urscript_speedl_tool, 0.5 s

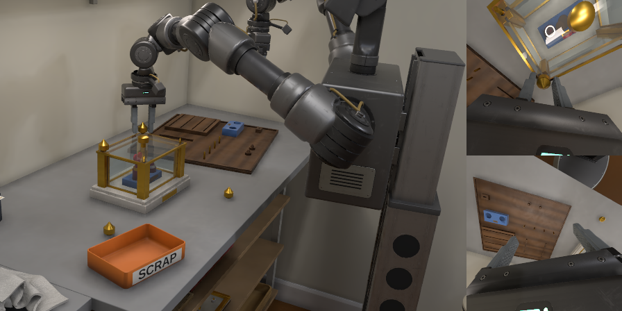R 93 340 1653, 0 100 0, 23 0 -97, 110. L -210 479 1445, 0 100 0, -93 0 -37, 33. Base. Camera 1423, 3 35 94, 100 -8 0

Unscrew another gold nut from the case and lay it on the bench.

speedl(in_tool([0.000, 0.000, 0.000, 0.00, 0.00, 0.00]), a=5) # right
rq_move(0) # right
speedl(in_tool([0.000, 0.000, 0.000, -0.01, 0.00, 2.05]), a=5) # left
rq_move(179) # left
set_base([0.000, 0.000, 0.000])
